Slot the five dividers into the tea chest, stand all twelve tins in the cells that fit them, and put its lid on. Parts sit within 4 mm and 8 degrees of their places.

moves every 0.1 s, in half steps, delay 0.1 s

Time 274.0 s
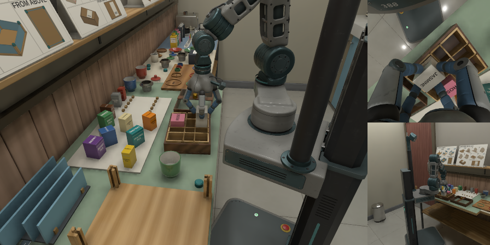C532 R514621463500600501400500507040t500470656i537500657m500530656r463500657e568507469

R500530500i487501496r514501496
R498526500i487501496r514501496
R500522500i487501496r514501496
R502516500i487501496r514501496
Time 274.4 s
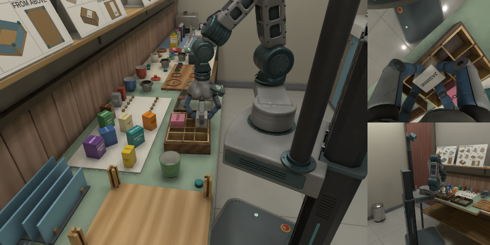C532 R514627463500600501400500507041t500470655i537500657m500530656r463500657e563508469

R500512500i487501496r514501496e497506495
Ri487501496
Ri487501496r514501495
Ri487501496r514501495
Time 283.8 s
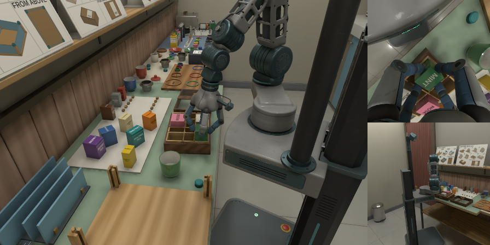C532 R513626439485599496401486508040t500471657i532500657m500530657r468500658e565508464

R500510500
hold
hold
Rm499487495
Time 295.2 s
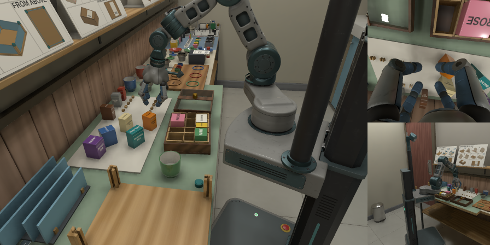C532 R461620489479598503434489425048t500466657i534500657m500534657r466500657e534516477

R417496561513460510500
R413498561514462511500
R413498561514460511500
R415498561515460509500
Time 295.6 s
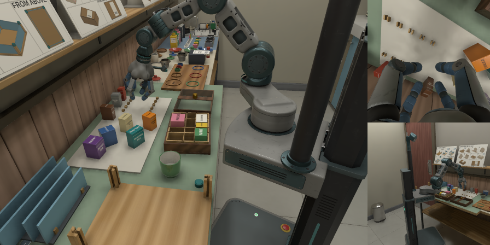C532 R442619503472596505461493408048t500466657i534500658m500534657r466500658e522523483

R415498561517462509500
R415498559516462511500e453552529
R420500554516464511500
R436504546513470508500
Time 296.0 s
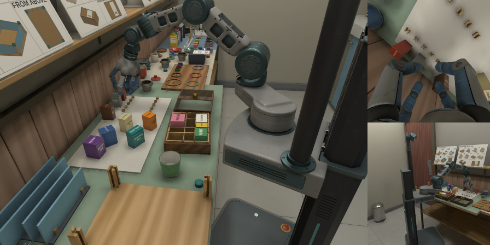C532 R422619518464593506493504400048t500466657i534500658m500534657r466500658e508536491

R450508532511478506500
R473506518
hold
R498498500500500502500
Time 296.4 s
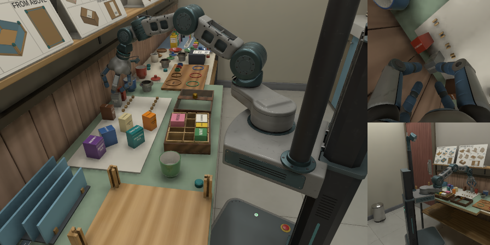C532 R413620524461592506506510401048t500466657i534500658m500534657r466500658e503541493

hold
hold
R499512496501498494500
R499522496500498490500
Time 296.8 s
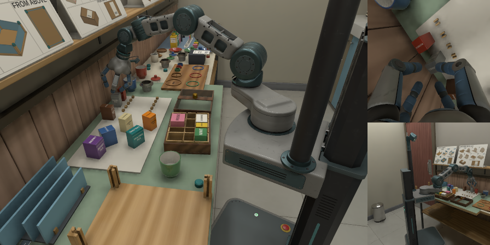C532 R413620524460592506507510401048t500466657i534500658m500534657r466500658e502542493

R496532497498498486500
R498532500498500486500
R498530500498500488500
R498526500500500490500t500506500i494500500m500495500r506500500
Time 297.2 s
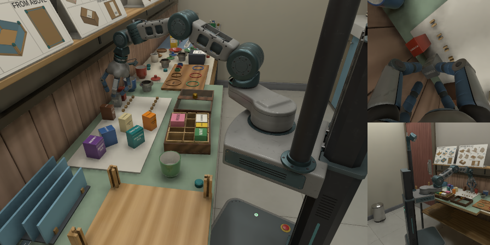C532 R413627523470595505508508401048t500466657i534500658m500534657r466500658e496548492

R500520500499500492500t500512500i488500500m500488500r512500500
R498514500t500512500i488500500r512500500
R500508500500500498500t500505500i494500500r506500500
R500504500t500501498i495500497m500498498r507500496
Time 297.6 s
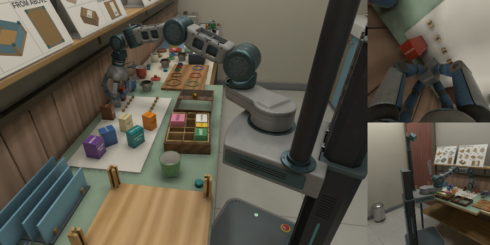C532 R413630523474597504509507401031t500475658i528500659m500525658r471500659e493551492

Rt500504496i489500494m500493495r513500493
Rt500507495i486500492m500490494r516500491
R502500500500502500500t500507497r515500493
R509484497499504504500i486500494m500491496
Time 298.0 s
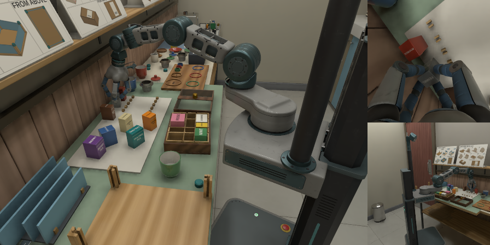C532 R413630523475597504509507401030t500475656i527500657m500524656r472500657e493551492

R520466491501508508500t500506498
R542454481499520506500r514500494
R562456468496530499500
R571466461493538491500
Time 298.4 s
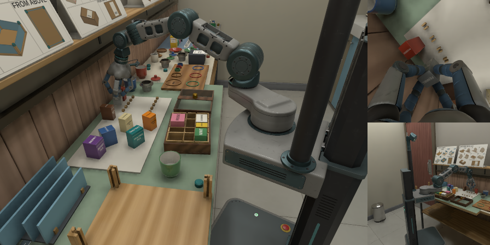C532 R419623520472596507498506400030t500475656i527500657m500524656r472500657e503538489

R573476461492542485500e539456474
R580484458494544487500e543458473
R589488454495546491500e554452470
R593486453497548493500e560452469
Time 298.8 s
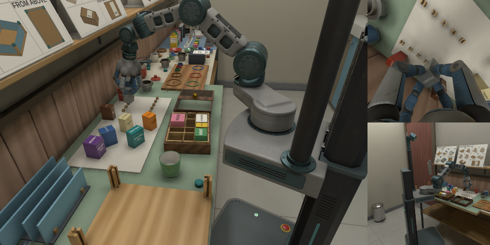C532 R436619512481598510467503406030t500475656i527500657m500524656r472500657e514528483

R593486453499550494500
R593488453499550494500
R591490452499550496500
R591490452501550496500
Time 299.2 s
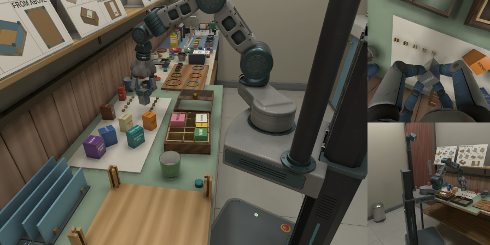C532 R453616503488598514439504421030t500475656i527500657m500524656r472500657e524520478

R593488453501548496500
R593488453501548496500
R591488452503550496500
R591488452504550499500
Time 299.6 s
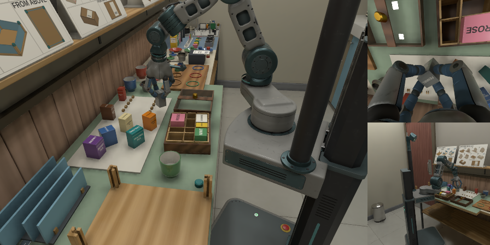C532 R476614492495598519413505451030t500475656i527500657m500524656r472500657e541512471

R591488452504548499500
R588490456504546499500
R580492458504544499500m499492497
R564492466504536499500
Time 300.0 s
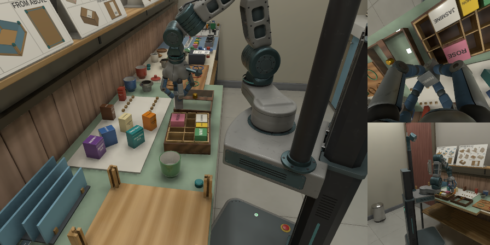C532 R493612483501597523402506480030t500475656i527500657m500524656r472500657e551508469

R547494473504526499500
R525496486502514498500
hold
hold
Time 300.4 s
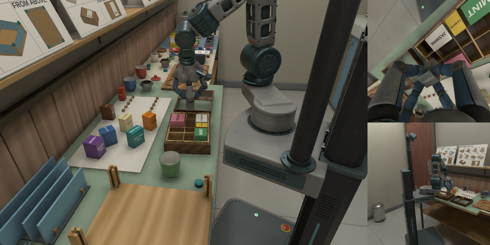C532 R504610477506597525400506500030t500475656i527500657m500525656r472500657e558507469

R500500500
hold
R502504500498504502500
R502508500496508501500
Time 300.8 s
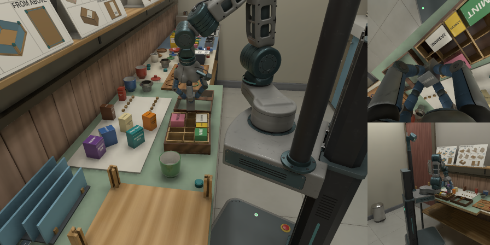C532 R504610477506597525400506500030t500475656i527500657m500525656r472500657e558507469

R502514500496506501500
R500518500
R502522500
R500526500
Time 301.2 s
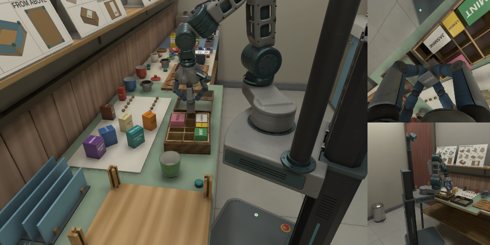C532 R504614477506597522400505504030t500475656i527500657m500525656r472500657e556508469

R500532500
R500534500
R500534500
R500534500e481510495
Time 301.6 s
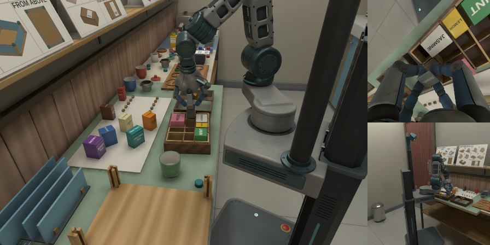C532 R504621477506597522400505504030t500475656i527500657m500525656r472500657e551509468

R500532500e481512495
R502526500e485510495
R500518500
R500512498
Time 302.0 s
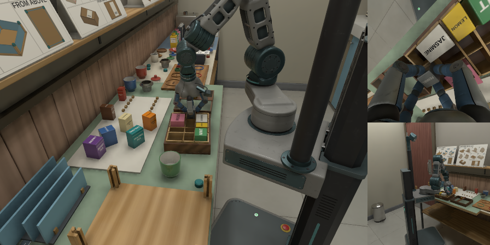C532 R504627477506597523400506504030t500475656i527500657m500525656r472500657e548510467

hold
hold
hold
R500502500t500504499i489500496m499494498r511500496
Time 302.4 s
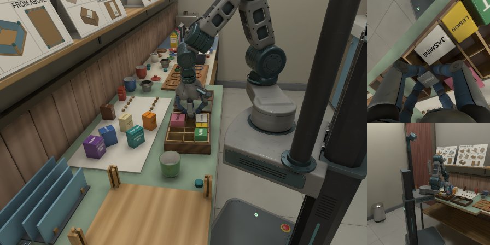C532 R504629477506597522400505504030t500475656i527500657m500525656r472500657e547511466

R500506500t500501500i496500499m500498500r504500499
Rt500499500i501500500m500501500r499500500
Rt500497500i503500500m500503500r497500500
Rt500496500i504500500m500504500r496500500
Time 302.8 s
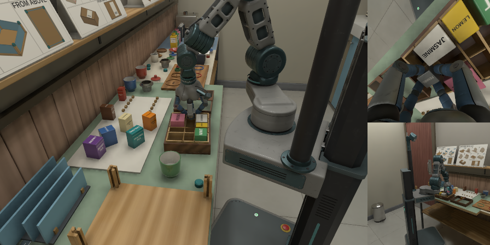C532 R504629477506597522400505504033t500474657i529500658m500526657r471500658e546511466

hold
hold
hold
R496478501t500498500m500502500
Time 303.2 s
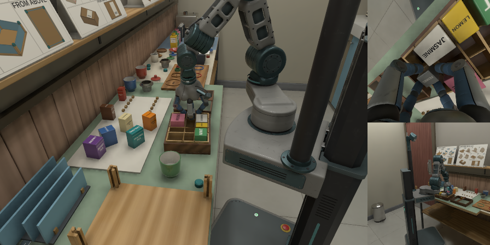C532 R504629477506597522400505504039t500471657i532500658m500529657r468500658e546511466

R488454500500504502500t500493500i505500500m500507500r496500500
R466446496495514503500r495500500
R440452494493522505500t500495501m500506501
R416472494490530509500i502500500
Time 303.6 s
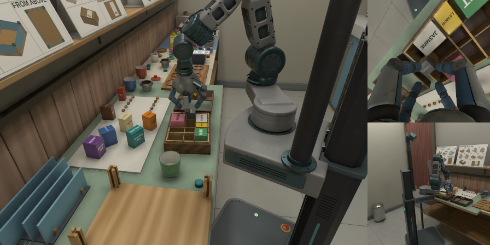C532 R497619477505598519401503513052t500464657i536500658m500536657r463500658e549510468

R406494493489534508500
R404508492487536508500t500499500m500501500
R404516492487536508500
R408518493487534508500
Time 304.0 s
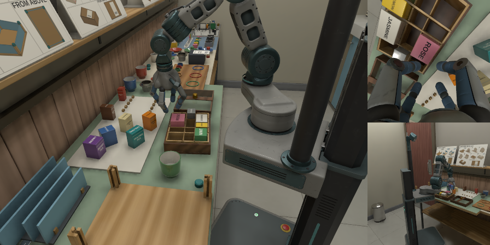C532 R476620475504600509408500538055t500463658i537500658m500537658r463500658e534514469

R412518492489532508500
R428514494491526507500
R446512495491520505500
R470506497
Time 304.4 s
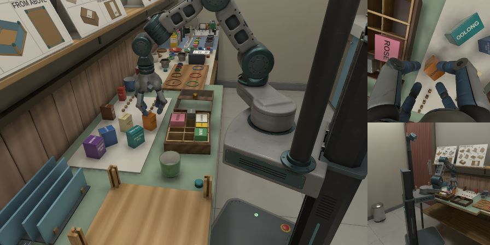C532 R462622473501600502416500554056t500462658i537500658m500537658r463500658e523519470

hold
R500500498500500502500
hold
hold
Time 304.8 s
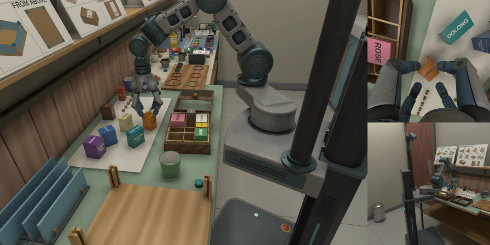C532 R459623473500600500418500557056t500462658i537500658m500537658r463500658e521520471

R500514500500498500500
R502526500500496500500
R502530500500496500500
R502526500t500507500i494500500m500494500r507500500
